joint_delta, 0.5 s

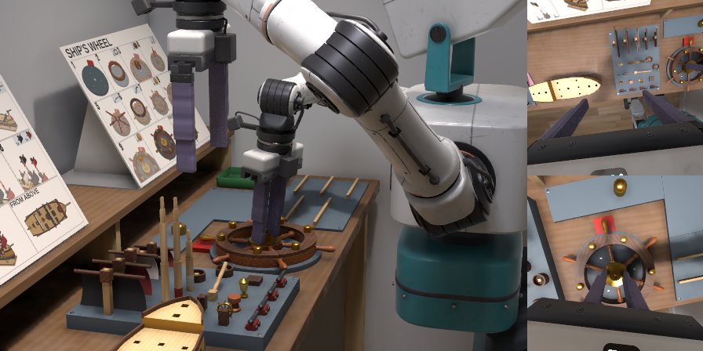R joints 97 30 -86 116 -88 96 -74, 394 -91 36, 11 -4 -99, -35 -94 0, 36. L joints 155 46 -122 90 132 -110 39, 380 290 289, 0 0 -100, 0 -100 0, 128. Torso joints 214. Base. Camera 1 1392 584, 25 -93 -27, -97 -26 -1

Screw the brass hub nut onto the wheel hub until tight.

R521502521459524521442506 L499499500499500500500500 B500500500
